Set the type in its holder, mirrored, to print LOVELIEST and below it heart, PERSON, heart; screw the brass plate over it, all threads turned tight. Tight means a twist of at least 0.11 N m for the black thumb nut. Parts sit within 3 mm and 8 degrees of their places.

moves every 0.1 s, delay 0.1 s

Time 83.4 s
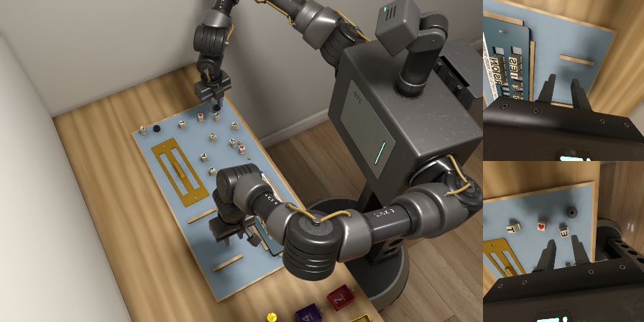C557 R477791495501600500584500555031e497697546 L495782371499600500411499454031e534690329

Re499507501 L540483456e538486455
R500502500 L541484456e541488457
L541484456e544489460
R501499500 L540484456e547491462
L540485456e551489466
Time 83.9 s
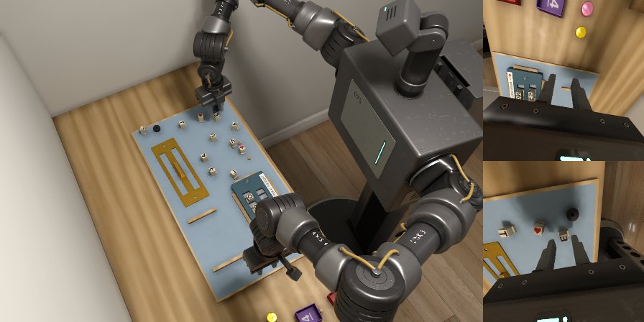C557 R477795495500600500584500555031e497700546 L516773347499600500411499454031e555683304

L540486457e552486473
L537488461e550490476
L531491467e543498480
L522496476e530502486
L512500485
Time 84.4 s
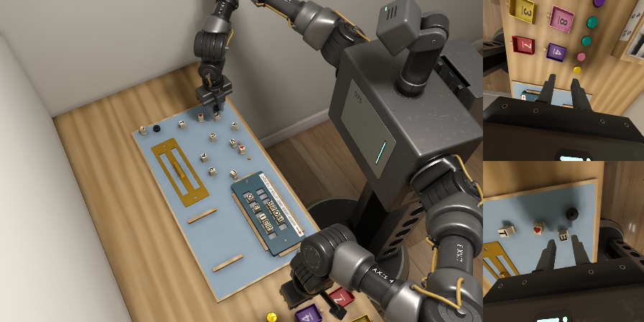C557 R477795495500600500584500555031e497700546 L536766326499600500411500454031e581678288

L505500493
hold
hold
hold
R500505500500499500500
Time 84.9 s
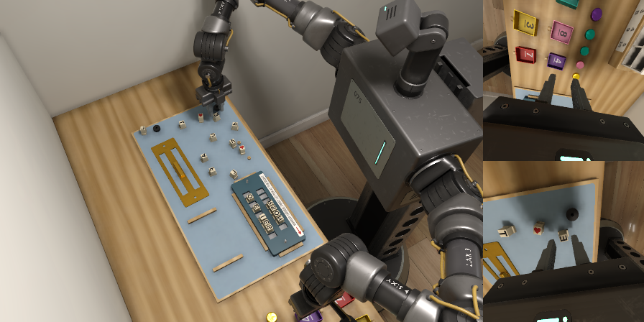C557 R477795495500600500584500555031e497700546 L539766322500600500411500454031e586679286

R500511500
R500513500
R500512500e498511500
R501510500e499512502
R500506500e499509500
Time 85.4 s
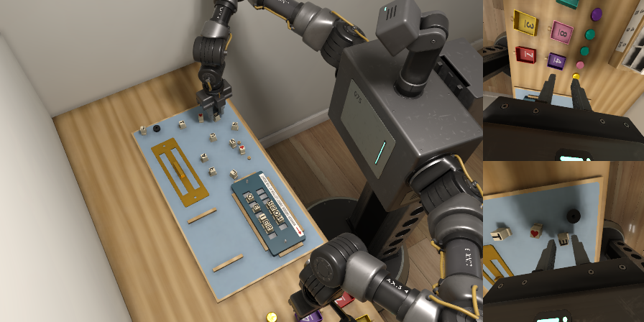C557 R477799495500600500583500556031e496704546 L539766322500600500411500454031e586679286

R500503500e500505501
hold
hold
R500499500
R500499500500499500469
